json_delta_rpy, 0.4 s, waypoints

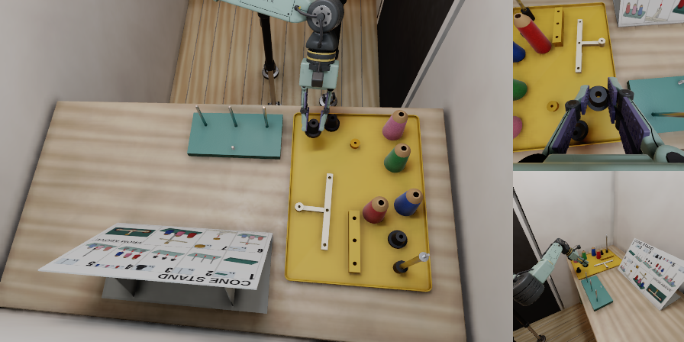R 726 -73 122, 61 -18 -77, -29 -96 0, 27. Base. Camera 1154 -177 938, -37 -6 -93, 12 99 -11

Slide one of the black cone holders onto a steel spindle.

{"arm": {"position": {"x": -56.7, "y": -117.1, "z": 67.8}, "rotation": {"roll": -0.2, "pitch": 0.2, "yaw": -12.5}, "grip": 0.00}}
